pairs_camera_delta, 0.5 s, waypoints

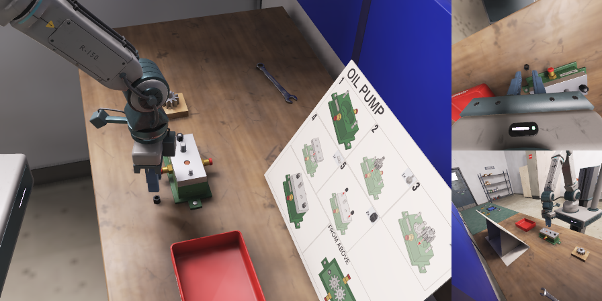R -136 56 1051, -1 73 69, 3 -69 73, 22. Camera 830, 1 -72 -69

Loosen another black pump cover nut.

position x=+16 y=-64 z=-1 rotation rx=-0.6 ry=+45.9 rz=+43.2
